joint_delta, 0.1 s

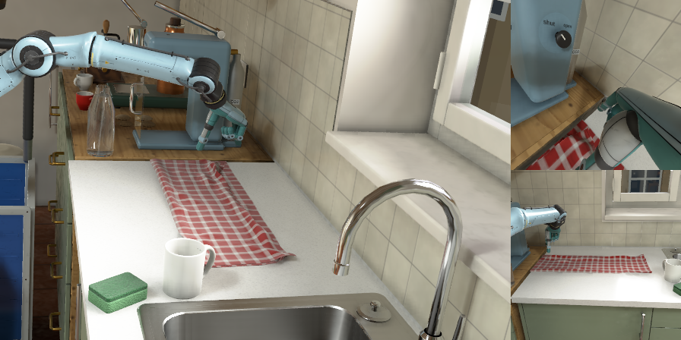R joints -73 23 20 53 35 63 -45, 353 799 74, -19 -8 -98, -37 93 0, 80, tips 18 -11 147, 18 123 148, 7 52 88, -12 47 79, -25 47 71. Camera 2249 284 711, -89 30 -34, 28 95 11

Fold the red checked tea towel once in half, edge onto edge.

R499499502502501496498482t500513501i500491501m500500500r500499500l500500500
